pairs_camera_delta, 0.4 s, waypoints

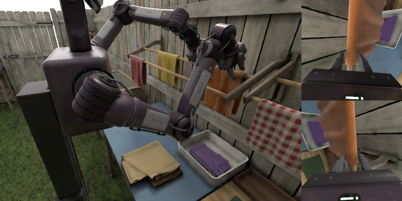R 375 -120 684, 58 53 61, 66 -75 3, 45. L 286 -192 834, 58 53 61, -66 75 -3, 46. Base. Camera 811, -1 -90 -44

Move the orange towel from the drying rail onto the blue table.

R: position x=+11 y=+14 z=+14 | L: position x=+11 y=+14 z=+14 rotation rx=-0.1 ry=+0.1 rz=+0.0 | base forward=+0 left=+0 turn_left=+0.0
